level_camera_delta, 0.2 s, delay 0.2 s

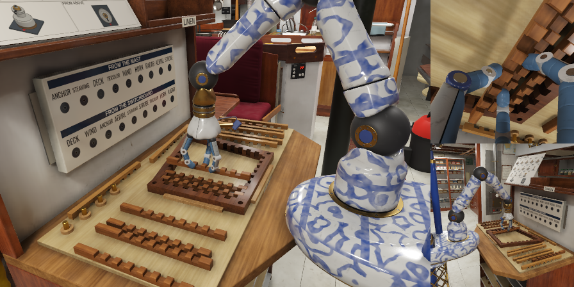R -40 421 756, -3 100 1, -41 0 -91, 36, tips 0 -8 147, 30 17 146, -29 18 147. Base. Camera 487, -1 43 90, 100 2 0

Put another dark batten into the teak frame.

R500504499502500500485t500509496i498493499m502494499 B500500500
